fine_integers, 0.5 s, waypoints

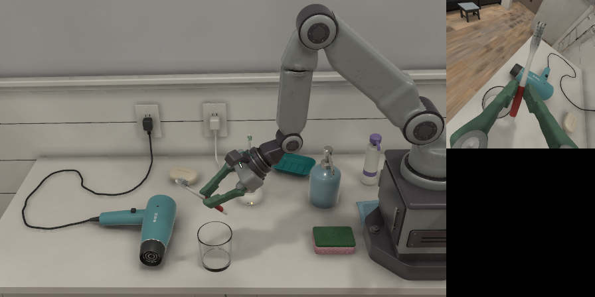R 481 35 184, 80 15 -59, 32 -93 19, 12. Camera 399 841 859, 5 -83 -56, -100 -3 -4
48103,3509,18431,27144,5939,14178,1167

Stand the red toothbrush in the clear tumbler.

50163,5878,19293,27766,3711,16922,727
